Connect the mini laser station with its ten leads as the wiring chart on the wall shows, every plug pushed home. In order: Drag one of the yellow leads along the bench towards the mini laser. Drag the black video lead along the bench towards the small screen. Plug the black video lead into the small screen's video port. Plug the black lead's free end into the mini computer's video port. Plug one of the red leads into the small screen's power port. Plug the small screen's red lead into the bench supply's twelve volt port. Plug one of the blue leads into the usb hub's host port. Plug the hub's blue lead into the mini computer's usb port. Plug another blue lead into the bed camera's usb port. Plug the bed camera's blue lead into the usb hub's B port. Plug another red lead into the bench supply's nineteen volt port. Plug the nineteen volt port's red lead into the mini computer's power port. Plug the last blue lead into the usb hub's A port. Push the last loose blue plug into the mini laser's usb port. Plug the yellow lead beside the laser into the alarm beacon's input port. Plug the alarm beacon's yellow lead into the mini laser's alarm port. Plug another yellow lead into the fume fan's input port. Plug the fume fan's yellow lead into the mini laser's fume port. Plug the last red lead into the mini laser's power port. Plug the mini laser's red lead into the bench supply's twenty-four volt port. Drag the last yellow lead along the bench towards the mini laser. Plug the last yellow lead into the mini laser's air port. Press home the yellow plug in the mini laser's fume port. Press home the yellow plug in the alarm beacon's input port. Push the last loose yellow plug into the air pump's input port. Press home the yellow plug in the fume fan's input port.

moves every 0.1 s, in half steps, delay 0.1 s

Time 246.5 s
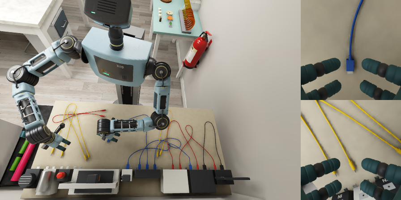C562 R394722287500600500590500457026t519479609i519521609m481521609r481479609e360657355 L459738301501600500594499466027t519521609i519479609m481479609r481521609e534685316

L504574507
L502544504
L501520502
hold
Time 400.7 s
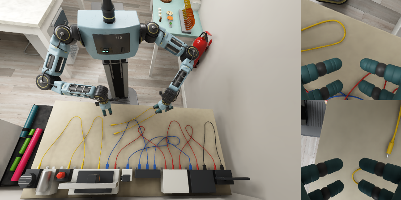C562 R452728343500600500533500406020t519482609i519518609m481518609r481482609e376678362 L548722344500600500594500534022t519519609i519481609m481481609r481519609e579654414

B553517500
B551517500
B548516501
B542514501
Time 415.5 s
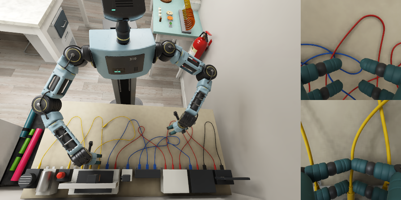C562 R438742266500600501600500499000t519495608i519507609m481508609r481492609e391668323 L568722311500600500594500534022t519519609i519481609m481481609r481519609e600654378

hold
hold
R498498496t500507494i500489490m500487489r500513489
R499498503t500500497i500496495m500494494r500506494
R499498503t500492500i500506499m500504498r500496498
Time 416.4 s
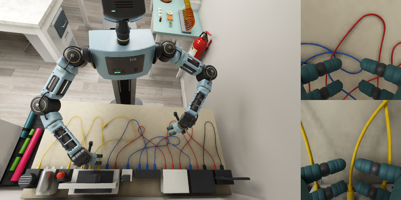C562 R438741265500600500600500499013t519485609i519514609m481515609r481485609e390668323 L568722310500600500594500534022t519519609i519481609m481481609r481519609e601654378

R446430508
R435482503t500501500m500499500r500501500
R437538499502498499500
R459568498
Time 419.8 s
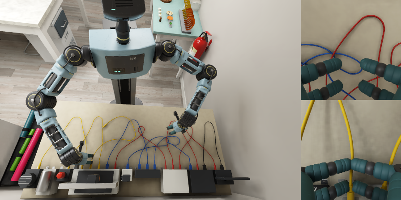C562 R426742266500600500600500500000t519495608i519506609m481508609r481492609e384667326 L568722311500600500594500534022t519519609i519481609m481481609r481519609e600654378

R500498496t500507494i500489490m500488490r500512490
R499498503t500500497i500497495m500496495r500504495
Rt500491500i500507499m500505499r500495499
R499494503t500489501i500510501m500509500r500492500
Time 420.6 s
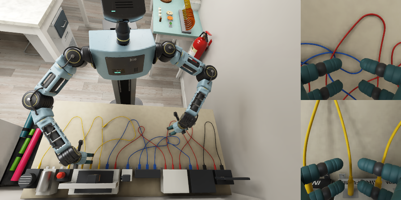C562 R424734266500600500600500500019t519482609i519518609m481518609r481482609e380663328 L568722310500600500594500534022t519519609i519481609m481481609r481519609e601654379

R402488501500502500500r500501500
R405540497
R435570498
R466568499
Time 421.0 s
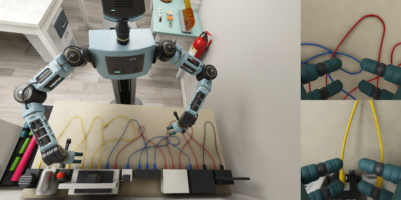C562 R409735266501600500600499499019t519482609i519517609m481517609r481483609e374660332 L568722310500600500594500534022t519519609i519481609m481481609r481519609e601654379

R490546503
hold
hold
hold
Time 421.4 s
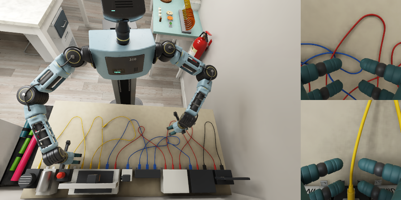C562 R407742266500600500600500499018t519482609i519517609m481517609r481483609e375663332 L568722310500600500594500534022t519519609i519481609m481481609r481519609e601654379

hold
Rt500505500i500495500m500495500r500505500
hold
Rt500505500r500505500
Rt500505500i500495500m500495500r500505500
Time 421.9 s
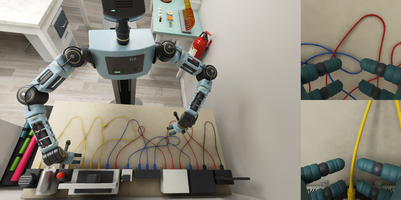C562 R407742266500600500600500499012t519486609i519514609m481514609r481486609e375663332 L568722310500600500594500534022t519519609i519481609m481481609r481519609e601654379

Rt500505500i500495500m500495500r500505500
Rt500505500r500505500
Rt500505500i500495500m500500501r500501500
Rt500505500i500495500m500501500r500499500
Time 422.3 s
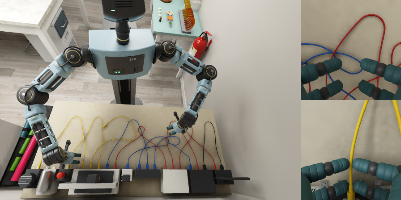C562 R407742266500600500600500499002t519491609i519510609m481510609r481491610e375663332 L568722310500600500594500534022t519519609i519481609m481481609r481519609e601654379

Ri500497500
Rt500504496i500494495m500493496r500507496
Rt500508492i500488490m500487491r500513491
Rt500510490i500485486m500484488r500516488
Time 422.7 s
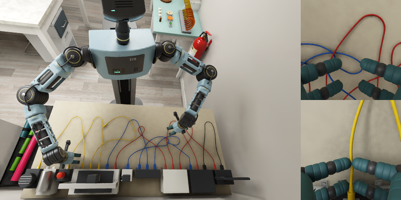C562 R407742266500600500600500499000t519493610i519509610m481510609r481491609e375663332 L568722310500600500594500534022t519519609i519481609m481481609r481519609e601654379

Ri500486488m500486489
hold
R500498500
R501498497
R500498496
R500498491t500509493
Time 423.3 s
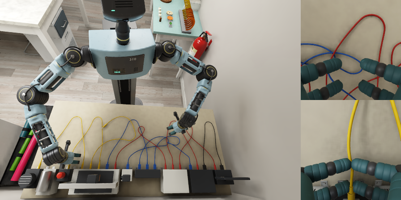C562 R407742266500600500600500499000t519494609i519508608m481508609r481493609e376663332 L568722310500600500594500534022t519519609i519481609m481481609r481519609e601654378

R499498489
R500498487
R500498487
R500498487
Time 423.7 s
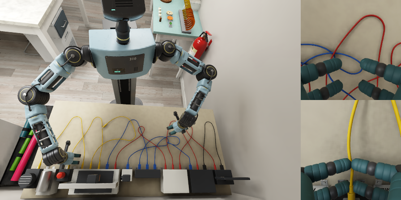C562 R407743266500600500600500499000t519494609i519508608m481508609r481493609e377664331 L568722311500600500594500534022t519519609i519481609m481481609r481519609e600654378

hold
Ri500487490
hold
hold
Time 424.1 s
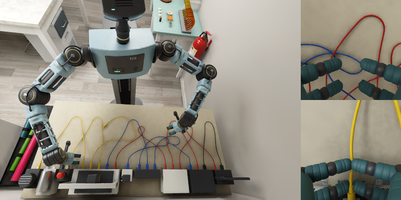C562 R407743265500600500600500499000t519495608i519507608m481508608r481493608e377664331 L568722311500600500594500534022t519519609i519481609m481481609r481519609e600654378

R501494497m500488490r500512490
R502494504t500503496i500493494m500493493r500507493
R500494504t500494499i500503498m500503498r500497498
R502488504t500488501i500510501m500510501r500489501
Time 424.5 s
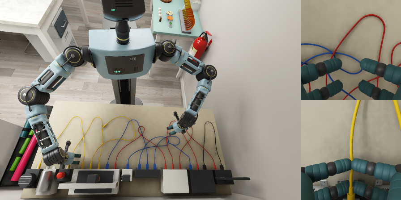C562 R407743265500600500600500499000t519493607i519507607m481508608r481493608e376664332 L568722310500600500594500534022t519519609i519481609m481481609r481519609e600654378

R501460506t500488502i500512502m500511502r500488501
R504432513500502500500t500491502i500511503m500510502r500489501
R524414535500508500500t500497500i500505501m500505500r500495500
R548416557500518500500i500501500m500501500r500499500
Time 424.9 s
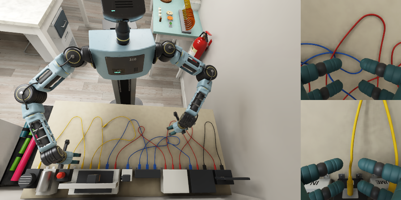C562 R408735266500600499600500499020t519482609i519518609m481518609r481481609e374661332 L568722310500600500594500534022t519519609i519481609m481481609r481519609e601654378

R576438579502526499500
R596468591502532499500e492492506
R608490599502536499500r500501500
R612500601502536499500
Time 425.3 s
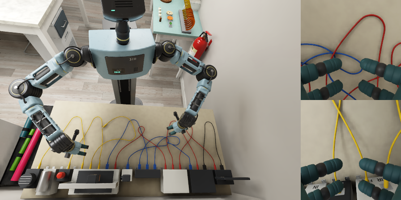C562 R421726280500600499599500483020t519482609i519518609m481518609r481481609e370657336 L568722310500600500594500534022t519519609i519481609m481481609r481519609e601654378

R613502603504536498500
R613502603504536498500
R614502605502538499500
R613502603502538499500
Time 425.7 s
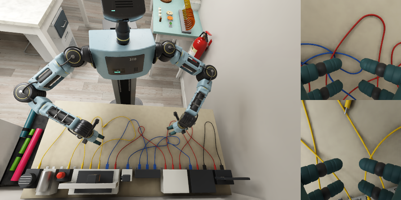C562 R440726297500600499592500461020t519482609i519518609m481518609r481482609e373661334 L568722310500600500594500534022t519519609i519481609m481481609r481519609e601654378

R613502603501536497500
R611502599501536497500
R605500596501534497500e580552472
R593500586502532499500
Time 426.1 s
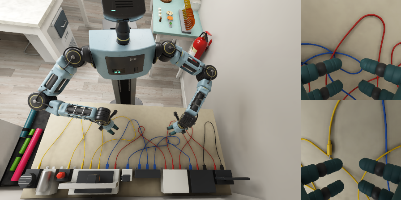C562 R460727315500600499581500442020t519482609i519518609m481518609r481482609e383671329 L568722310500600500594500534022t519519609i519481609m481481609r481519609e601654378

R562500559
R530500530500510500500
R506500508499504498500
hold
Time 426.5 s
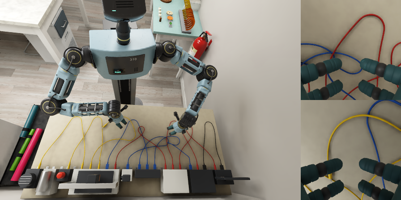C562 R470727324499600500574500433020t519482609i519518609m481518609r481482609e394677326 L568722310500600500594500534022t519519609i519481609m481481609r481519609e601654378

hold
hold
hold
B499496500
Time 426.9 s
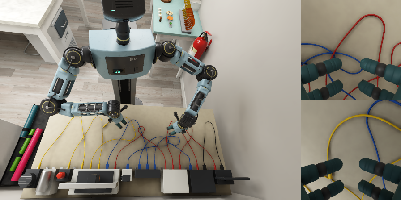C562 R470727324500600500574500432020t519482609i519518609m481518609r481482609e394677327 L568722310500600500594500534022t519519609i519481609m481481609r481519609e601654378

B496484500
R496498502 B492469500
B490459500
B490459500
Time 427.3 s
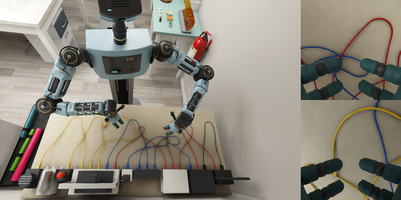C562 R462727324500600500574500432020t519482609i519518609m481518609r481482609e387677327 L560723311500600500594500534022t519519609i519481609m481481609r481519609e594654379

B492468500
B496485500
hold
hold
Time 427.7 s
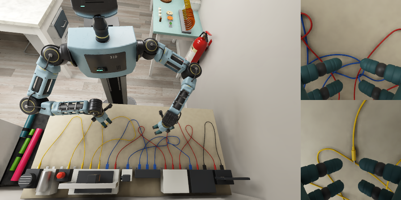C562 R448727324501600500574499432020t519482609i519518609m481518609r481482609e373677327 L545721311501600500594499534022t519519609i519481609m481481609r481519609e580654379

hold
hold
hold
hold
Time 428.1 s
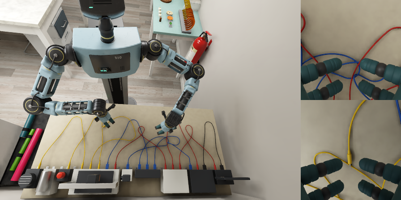C562 R450727324500600500574499432020t519482609i519518609m481518609r481482609e374677327 L548722311500600500594500534022t519519609i519481609m481481609r481519609e581654379

R501500502
hold
hold
hold
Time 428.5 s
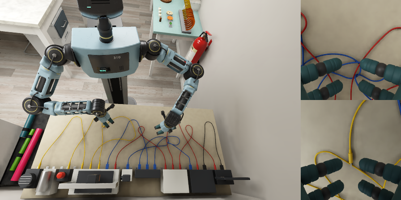C562 R450727324500600500574500432020t519482609i519518609m481518609r481482609e374677327 L548722311500600500594500534022t519519609i519481609m481481609r481519609e580654379

hold
R498528505500498500500
R499560507500496500500
R500590509500494500500
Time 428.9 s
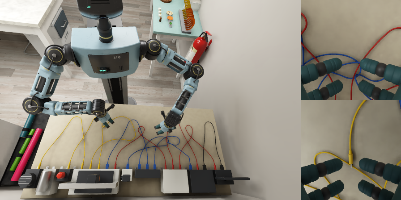C562 R450729325500600500574500433020t519482609i519518609m481518609r481482609e374677327 L548722311500600500594500534022t519519609i519481609m481481609r481519609e580654379

R500604509500494500500
R499596507
R498576505
R499544503
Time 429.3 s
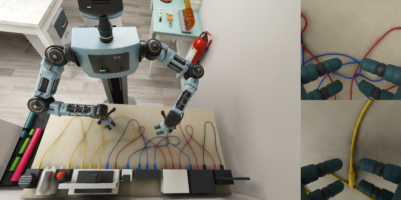C562 R451746326499600500576501435020t519482609i519518609m481518609r481482609e375682331 L548722311500600500594500534022t519519609i519481609m481481609r481519609e580654379

R497520504
hold
hold
Rt500504501i500496501m500495501r500505501
hold
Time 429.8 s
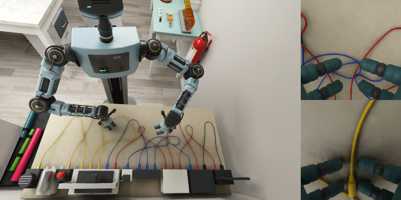C562 R451750326500600500576500435019t519482608i519518609m481518609r481482609e375684332 L548722311500600500594500534022t519519609i519481609m481481609r481519609e580654379

R498506501t500504500i500496500
R498506501t500505500i500495500m500495500r500505500
Rt500505500i500495500m500495500r500505500
Rr500502501
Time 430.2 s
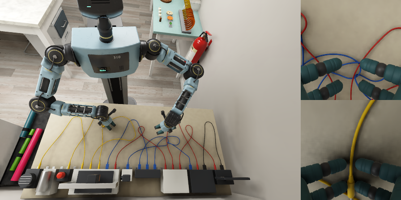C562 R451750326500600500576500435008t519488608i519513608m481512609r481488608e375684332 L548722311500600500594500534022t519519609i519481609m481481609r481519609e580654379

Rt500504501i500496501m500501501r500499501
Rt500504501i500496501
Rt500504500i500496500
Rt500505500i500495500
Rt500501500i500497500
Rt500502499i500496498m500496498r500504498
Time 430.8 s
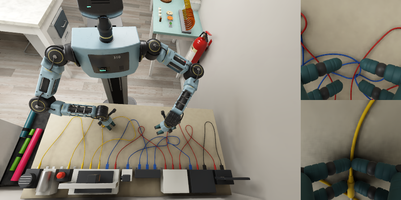C562 R451750326500600500576500435000t519494609i519508609m481512609r481488609e375684332 L548722311500600500594500534022t519519609i519481609m481481609r481519609e580654379

R496504502t500504496i500492494m500492495r500508495
R496504502t500507495i500490492m500489493r500511493
R496504502t500506495
hold
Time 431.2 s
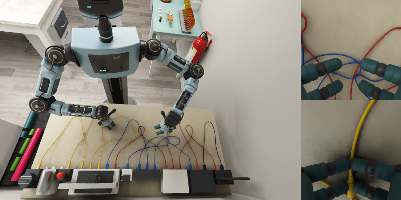C562 R451750326500600500576500435000t519494608i519507608m481510608r481490608e375684332 L548722311500600500594500534022t519519609i519481609m481481609r481519609e580654379

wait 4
R498466501
R498428501500498500500
R495386498500488500500
R486370494500478500500
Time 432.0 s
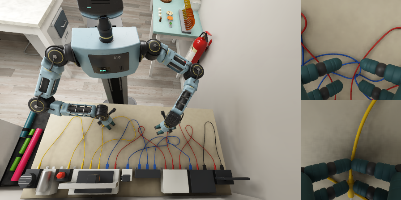C562 R451745326500600500576500435000t519494608i519507608m481510608r481490608e375682331 L548722311500600500594500534022t519519609i519481609m481481609r481519609e580654379

R459382471500472500500
R427408447501468502500
R401442424501468502500
R386468413499468503500
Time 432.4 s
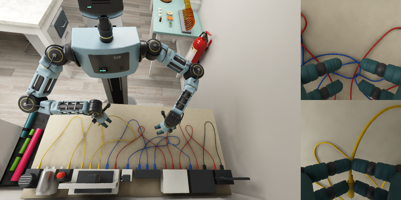C562 R443724320501600499586499450000t519494608i519507608m481510608r481490608e364671329 L548722311500600500594500534022t519519609i519481609m481481609r481519609e580654379

R379486408499468503500
R379496408499468503500
R379506408498468501500
R382514409498468501500
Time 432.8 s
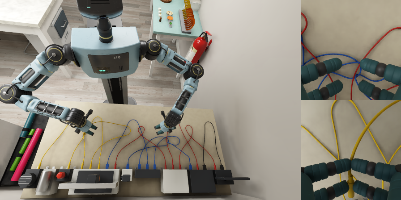C562 R425721305500600500594500465000t519494608i519507608m481510608r481490608e354662334 L548722311500600500594500534022t519519609i519481609m481481609r481519609e580654379

R382522409498468501500
R383528410498468501500
R385536409498468501500
R394546410496470502500
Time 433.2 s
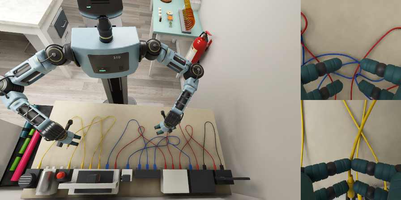C562 R404725289501600500599499484000t519494608i519507608m481510608r481490608e347657339 L548722311500600500594500534022t519519609i519481609m481481609r481519609e580654379

R415558417496478502500e519514480
R443566428496486502500
R471564445
R489552463
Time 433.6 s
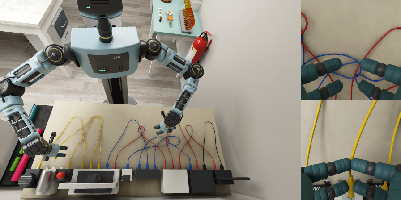C562 R388734273501600499600499498000t519494608i519507608m481510608r481490608e350658337 L548722311500600500594500534022t519519609i519481609m481481609r481519609e580654379

R499532480
hold
hold
hold
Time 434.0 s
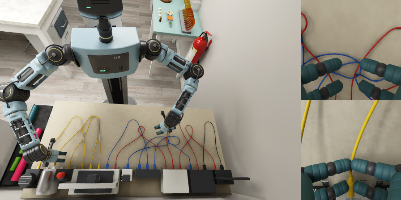C562 R387741268501600499600499499000t519494608i519507608m481510608r481490608e353662334 L548722311500600500594500534022t519519609i519481609m481481609r481519609e580654379

hold
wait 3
R502498504
hold
hold
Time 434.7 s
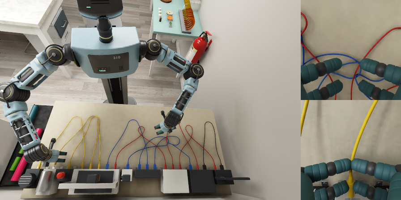C562 R387741268500600498600500499000t519494608i519507608m481510608r481490608e353662334 L548722311500600500594500534022t519519609i519481609m481481609r481519609e580654379

hold
R502498499
R505498496
R505498491
R504498489
R501500488
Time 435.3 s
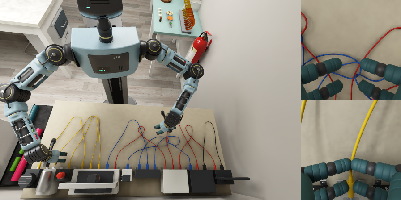C562 R388741267500600498600500499000t519494608i519507608m481510608r481490608e354662333 L548722311500600500594500534022t519519609i519481609m481481609r481519609e580654379

R501500488
R499500489499500503500
R499498489
R500498487
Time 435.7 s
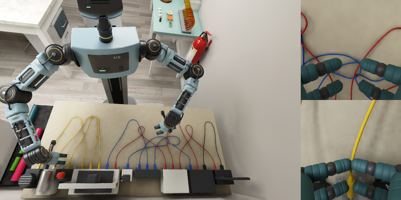C562 R388741265500600498600500499000t519494608i519507608m481510608r481490608e356663332 L548722311500600500594500534022t519519609i519481609m481481609r481519609e580654379

R499500485500500500500
R501500484
R498498483
R499498480
